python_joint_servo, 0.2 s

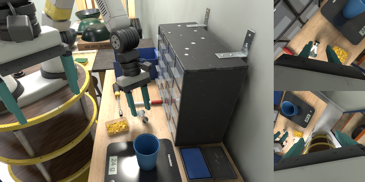R joints -13 17 -1 92 -9 73 15, 564 -94 1134, 0 0 -100, 0 -100 0, 110. L joints 8 23 3 124 -13 16 -11, 570 188 915, 30 -8 -95, -27 -96 0, 50. Camera 906 -183 1367, -56 59 -59, 75 66 -5
right.servo_j([-0.232, 0.293, -0.011, 1.607, -0.161, 1.279, 0.269])
right.gripper.move(0.110)
left.servo_j([0.148, 0.397, 0.053, 2.162, -0.222, 0.278, -0.196])
left.gripper.move(0.050)

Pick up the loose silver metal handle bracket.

left.servo_j([0.259, 0.440, 0.147, 2.140, -0.225, 0.278, -0.337])
